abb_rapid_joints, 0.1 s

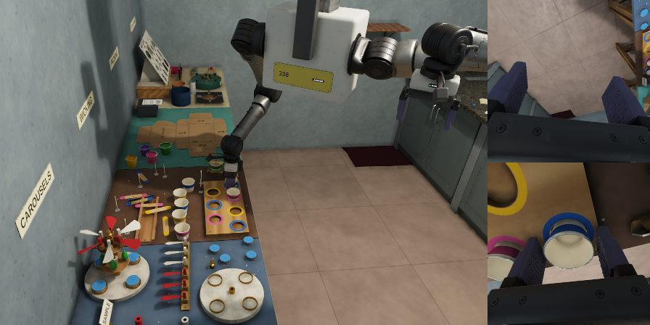R joints -46 2 5 113 5 -67 61, 78 -273 47, 0 0 -100, -91 -42 0, 64. L joints 147 78 -127 122 109 -100 42, 368 402 627, 0 0 -100, 0 -100 0, 94. Torso joints 597. Base. Camera 1298 408 1000, -76 -39 -53, -47 88 3
T_ROB_R: MoveAbsJ [-46.3,1.6,5.2,113.5,5.3,-67.4,60.9], vmax, fine, tool0;
T_ROB_R: g_MoveTo 63.9;
T_ROB_L: MoveAbsJ [146.8,77.6,-127.2,122.0,109.2,-100.1,42.4], vmax, fine, tool0;
T_ROB_L: g_MoveTo 94.0;
Set_torso [597.0];
Set_base [0.0,0.0,0.0];

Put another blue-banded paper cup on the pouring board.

T_ROB_R: MoveAbsJ [-47.7,1.8,5.7,117.9,5.7,-70.5,60.9], vmax, fine, tool0;
T_ROB_R: g_MoveTo 67.9;
Set_base [-0.1,0.0,0.0];
